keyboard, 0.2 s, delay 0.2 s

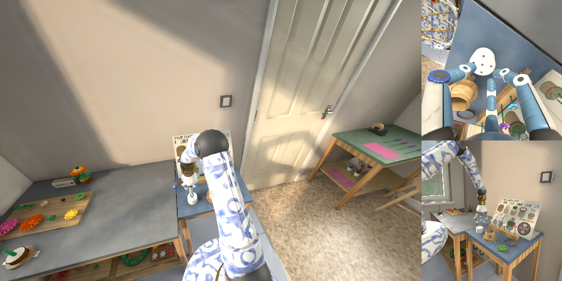R -119 732 505, -1 100 0, -25 -1 97, 25, tips 0 -40 146, 10 5 146, -11 5 146. Base. Camera 810, 0 59 81, 100 0 0

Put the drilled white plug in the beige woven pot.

> d1 f6 s4 z49 index 2 1 0
